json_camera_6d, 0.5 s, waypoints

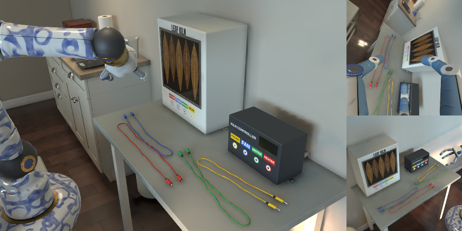R -138 -142 983, 2 6 100, 87 -49 1, 88, tips 0 -57 147, 43 25 147, -43 25 147. Base. Camera 758, -5 -89 -46
{"arm": {"position": [-0.138, -0.142, 0.983], "rotation": [-0.493, -0.868, 0.066, 0.870, -0.493, 0.012], "gripper": 0.088, "thumb": [0.000, -0.057, 0.147], "index": [0.043, 0.025, 0.147], "middle": [-0.043, 0.025, 0.147]}, "base": [0.000, 0.000, 0.000]}

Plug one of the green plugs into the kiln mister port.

{"arm": {"position": [-0.128, -0.135, 1.013], "rotation": [-0.529, -0.840, 0.121, 0.849, -0.525, 0.061], "gripper": 0.046, "thumb": [0.000, -0.038, 0.140], "index": [0.022, 0.013, 0.133], "middle": [-0.022, 0.013, 0.133]}, "base": [0.000, 0.000, 0.000]}
